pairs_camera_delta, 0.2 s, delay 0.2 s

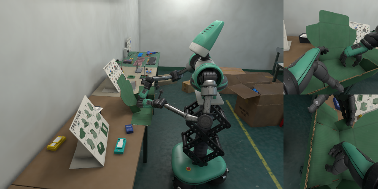R 26 81 1759, 1 81 58, -58 49 -66, 35, tips 15 21 124, 21 71 125, 4 72 125, -12 73 122, -27 75 109. L 38 81 1612, -6 28 96, 97 25 -1, 96, tips 21 25 116, 21 -118 117, 4 -117 119, -11 -121 114, -28 -113 96. Base. Camera 824, 0 -91 -41

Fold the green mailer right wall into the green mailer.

R: position x=+1 y=+11 z=+5 rotation rx=+0.9 ry=+0.4 rz=-1.0 grip=+13 thumb thumb_x=+0 thumb_y=-1 thumb_z=+0 index index_x=+2 index_y=+25 index_z=+1 middle middle_x=+0 middle_y=+0 middle_z=+0 ring ring_x=+0 ring_y=+0 ring_z=+0 little little_x=+0 little_y=+0 little_z=+0 | L: position x=+17 y=+14 z=+2 rotation rx=-0.5 ry=+2.4 rz=-4.8 thumb thumb_x=-6 thumb_y=-3 thumb_z=+0 index index_x=+0 index_y=+6 index_z=+2 middle middle_x=+0 middle_y=+2 middle_z=+1 ring ring_x=-1 ring_y=+10 ring_z=+6 little little_x=+0 little_y=+6 little_z=+5 | base forward=+0 left=+0 turn_left=+0.0
